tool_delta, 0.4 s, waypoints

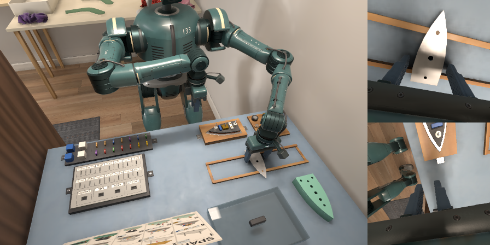R 45 592 618, 0 100 1, 23 1 -97, 23. L 286 725 466, -1 100 0, -97 -1 -23, 72. Base. Camera 743, 0 74 67, 100 0 0

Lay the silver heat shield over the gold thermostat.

L500500500500500500485 B500500500
